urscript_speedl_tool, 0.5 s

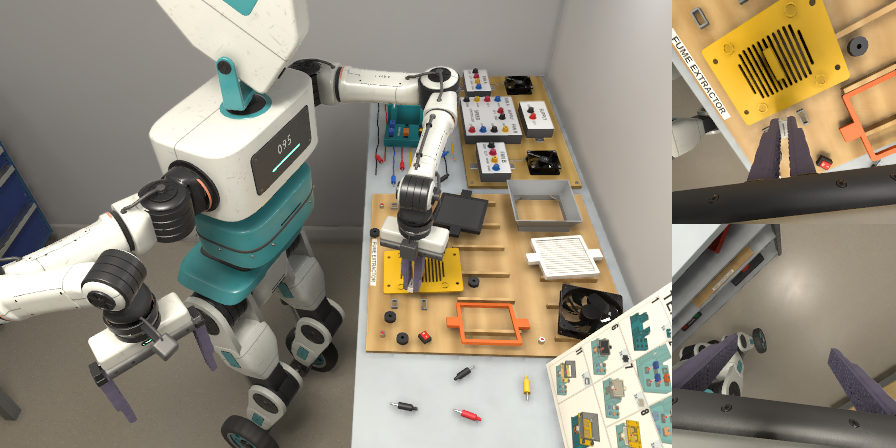R -307 764 446, 0 100 0, -79 0 -61, 128. L 109 928 770, 0 100 -1, 92 -1 -39, 11. Base. Camera 993, -4 69 72, 100 6 0

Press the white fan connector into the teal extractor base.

speedl(in_tool([0.000, 0.000, 0.000, 0.00, 0.00, 0.00]), a=5) # right
rq_move(0) # right
speedl(in_tool([0.230, -0.077, -0.015, 0.01, 0.01, -0.09]), a=5) # left
rq_move(255) # left
set_base([0.000, 0.000, 0.000])
